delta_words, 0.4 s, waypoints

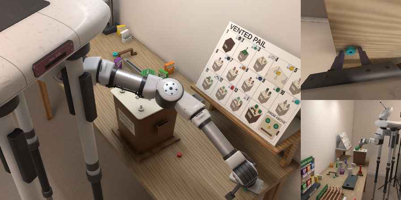R 384 1099 780, 29 87 39, -81 1 59, 43. Base. Camera 1117, 1 65 76, 100 -1 0

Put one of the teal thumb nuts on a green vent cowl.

R right 0 close 43 B500500500
